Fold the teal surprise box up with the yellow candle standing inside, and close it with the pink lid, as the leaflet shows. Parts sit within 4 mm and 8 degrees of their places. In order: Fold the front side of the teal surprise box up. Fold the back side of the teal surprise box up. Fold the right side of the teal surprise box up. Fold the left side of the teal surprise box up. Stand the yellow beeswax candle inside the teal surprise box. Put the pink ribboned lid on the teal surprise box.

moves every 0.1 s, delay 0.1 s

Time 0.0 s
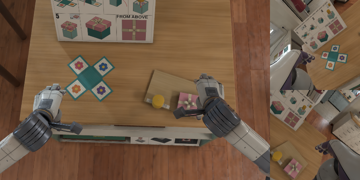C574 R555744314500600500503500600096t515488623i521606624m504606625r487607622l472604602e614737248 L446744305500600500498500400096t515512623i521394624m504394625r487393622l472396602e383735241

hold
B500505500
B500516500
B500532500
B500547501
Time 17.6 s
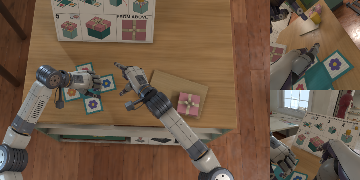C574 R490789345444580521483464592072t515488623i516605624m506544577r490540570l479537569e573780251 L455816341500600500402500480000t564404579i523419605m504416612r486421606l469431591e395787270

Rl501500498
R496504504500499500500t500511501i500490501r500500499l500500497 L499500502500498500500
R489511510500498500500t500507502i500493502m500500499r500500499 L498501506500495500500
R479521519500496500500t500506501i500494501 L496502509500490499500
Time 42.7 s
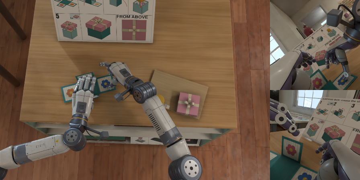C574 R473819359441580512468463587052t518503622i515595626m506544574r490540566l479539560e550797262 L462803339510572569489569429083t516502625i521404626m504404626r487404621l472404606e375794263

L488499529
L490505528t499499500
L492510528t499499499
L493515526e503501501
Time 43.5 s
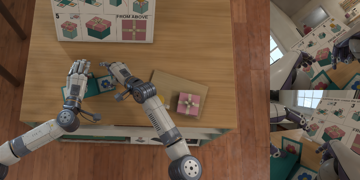C574 R473819359441580512468463587052t518502622i515595626m506544574r490540566l479539560e550797262 L455807356511571569489570430082t515501624i521404626m504404626r487404621l472404606e375794263

Rt492486498 L499511507
L499507505t500500501
hold
hold
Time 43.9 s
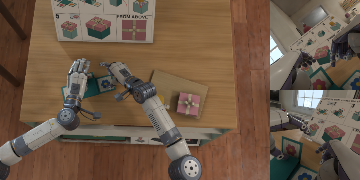C574 R473819359441580512468463587052t518503622i515595626m506544574r490540566l479539560e550797262 L455810358511571570489571430082t515501624i521404626m504404626r487404621l472404606e376796263

L500504503
Lt500501500
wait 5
Lt501502500
hold
hold
Lt501502499
hold
hold
hold
L500503502t501503500
L501498499
L502492495
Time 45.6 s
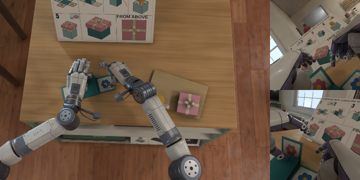C574 R473819359441580512468463587052t517503622i515595626m506544574r490540566l479539560e550797262 L455810358511571569489570430082t515501624i521404626m504404626r487404621l472404606e376796263

L503486490t500501500
L504485486t500499500
L505487483t500498500e495491500
L505491483
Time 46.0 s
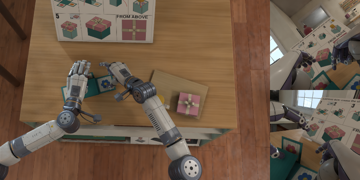C574 R473819359441580512468463587052t517502622i515595626m506544574r490540566l479539560e550797262 L456805354511571570489571430084t515503624i521404626m504404626r487404621l472404606e375795262

L506495484
L506498485
L506500488
L505502490
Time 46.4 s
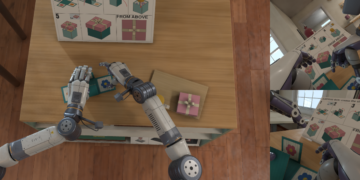C574 R473819359441580512468463587052t517502622i515595626m506544574r490540566l479539560e550797262 L458801347511571570489571430082t515502624i521404626m504404626r487404621l472404606e374793262

L504502491
L505499491499500500500
L505490490
L505480489498499500500e503485504
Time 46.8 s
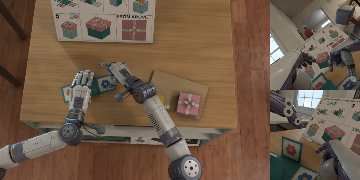C574 R473819359441580512468463587052t517502622i515595626m506544574r490540566l479539560e550797262 L460801342511571570489570430082t515502624i521404626m504404626r487404621l472404606e374794262

L503474493e502482504
L501474498e503482504
L500484502e501489502
hold
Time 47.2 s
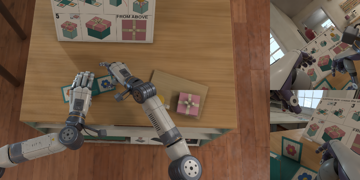C574 R473819359441580512468463587052t517502622i515595626m506544574r490540566l479539560e550797262 L462792338511572569490570429082t515502624i521404626m504404626r487404621l472404606e375788263

hold
hold
hold
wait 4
R493511502 L490499504500503500500
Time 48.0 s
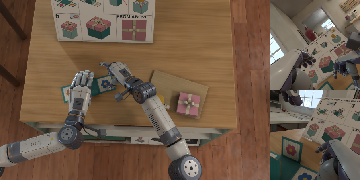C574 R473819359441580512468463587052t517502622i515595626m506544574r490540566l479539560e550797262 L462789338511572569490569429082t515502624i521404626m504404626r487404621l472404606e375787264

R490501503 L479497506500506501500
R490495503t492487498 L463497507499510501500
R494494501501501501500 L453500507499515501500e449492470
R496497499498507503500t498493499 L447503506499518501500
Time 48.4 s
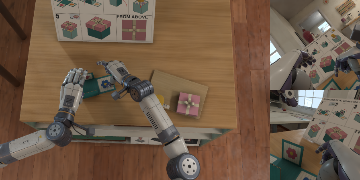C574 R471817360442580511467464587062t511493621i515595626m506544574r490540566l479539560e548796262 L453789340516573567482569430082t515502624i521404626m504404626r487404621l472404606e367786260

R496500497494513505500t502502502e510490499 L447507505499519501500
R494504496491516506500t505508504e509485500 L453517504499519501500
R494505496490516507500t505509504 L462529504499518501500
R493506496489516507500 L476541503500517501500
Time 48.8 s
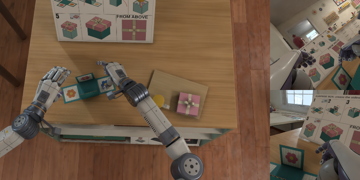C574 R469817359439578514483470594060t513494623i515595626m506544574r490540566l479539560e551793262 L435793342530574561464567435082t515502624i521404626m504404626r487404621l472404606e349782246

R493506496489517507500 L490547502500516501500
R493506496489517507500 L499543500500511500500
R493505496490516506500 L501533500
R496503498493511504500 L501520500499501500500
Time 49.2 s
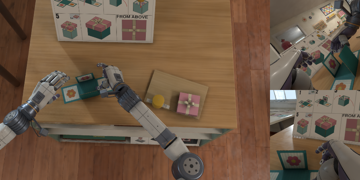C574 R466819357435574517506482598056t515498625i515595626m506544574r490540566l479539560e551791262 L431808342539574554453567443082t515502624i521404626m504404626r487404621l472404606e345782242

hold
R500501500499502501500
hold
hold
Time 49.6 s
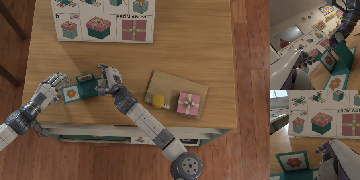C574 R465820357435573519514487598056t515498625i515595626m506544574r490540566l479539560e550792263 L431812342539574554453567442082t515502624i521404626m504404626r487404621l472404606e345785242

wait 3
L501499498
L501498497
L501498497
hold
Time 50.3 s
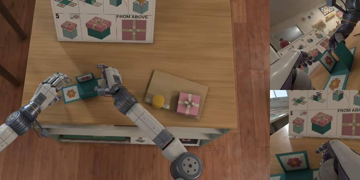C574 R465820357435573519514487598056t515498625i515595626m506544574r490540566l479539560e550792263 L431812342539575554453567442082t515502624i521404626m504404626r487404621l472404606e345785242

hold
hold
R503501502499501500500 L498496499
R505502503498502500500 L497494498
R505506503 L498494498
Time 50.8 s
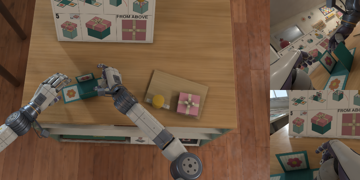C574 R465820357435573519514488598056t515498625i515595626m506544574r490540566l479539560e550792263 L431811341539575554453567442082t515502624i521404626m504404626r487404621l472404606e345785242

R502510501 L500499499
R500514500499500500500 L502507500
R500516500 L503514500
R498515500 L503517501500500499500
